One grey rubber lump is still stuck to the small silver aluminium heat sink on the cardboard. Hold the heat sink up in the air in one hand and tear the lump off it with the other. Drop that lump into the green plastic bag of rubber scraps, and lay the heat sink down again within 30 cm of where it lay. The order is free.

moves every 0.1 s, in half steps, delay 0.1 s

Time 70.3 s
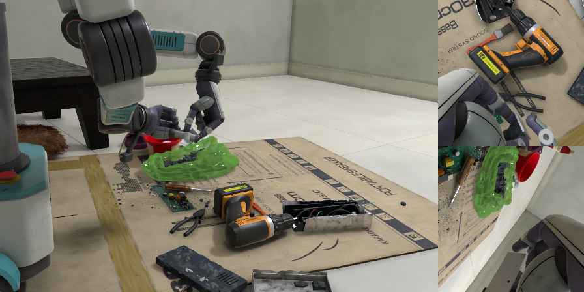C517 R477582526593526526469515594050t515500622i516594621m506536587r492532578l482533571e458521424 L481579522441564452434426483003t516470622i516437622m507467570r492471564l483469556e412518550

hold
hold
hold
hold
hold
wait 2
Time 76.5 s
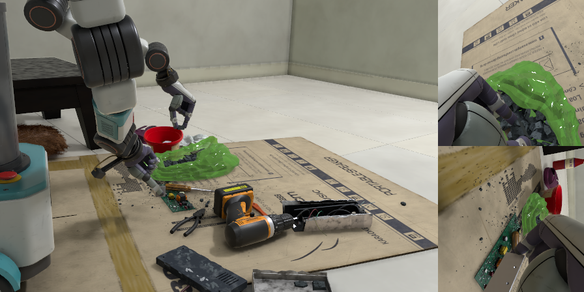C517 R457616523559579515464509593036t516506623i514582623m507532570r492529564l483531556e453523431 L467595601490599490423486438003t517471622i516438622m507467570r492471564l483469556e383508568

R497518499498500510500 L484536533509496491500
R500508500
Lt499485495i502512497
hold
L500502500
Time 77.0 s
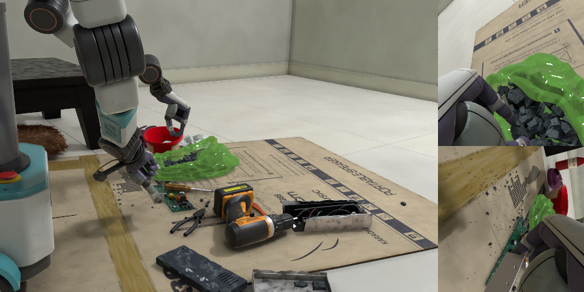C517 R457619523554583514464508593036t516506623i514582623m507532570r492529564l483531556e452522434 L465601607495600495424493435003t516471622i516438622m507467570r492471564l483469556e383510566

hold
hold
hold
Rt498515498
R500502500 L502498499
hold
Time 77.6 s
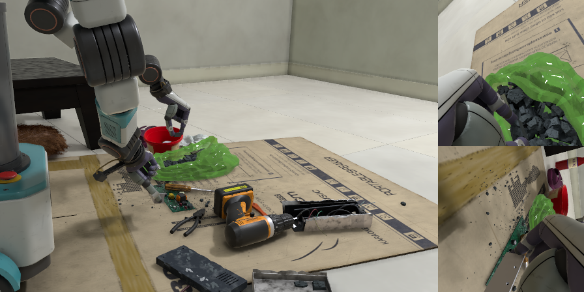C517 R457619523554583514464508593036t516506623i514582623m507532570r492529564l483531556e452522434 L465601607495600495424493435003t515471622i516438622m507467570r492471564l483469556e384510566

R500500500
hold
Lt502485495
hold
hold
R499516498502494495500e491500510 L502516499
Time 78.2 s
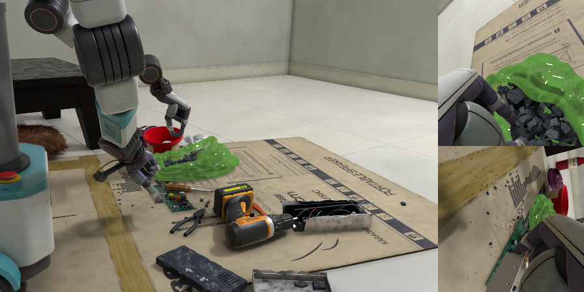C517 R457619523554583514464508593036t515506623i514582623m507532570r492529564l483531556e452523434 L465601607495600495424493435003t515471622i516438622m507467570r492471564l483469556e384510566

R498534496503488488500e475502522 L503534501
R496544495503488488500e468502536 L503550501
R496546495503488488500e475498553 L501558502
R497536499503490492500e486494552 L503556501
R499522503e489494540 L503548501
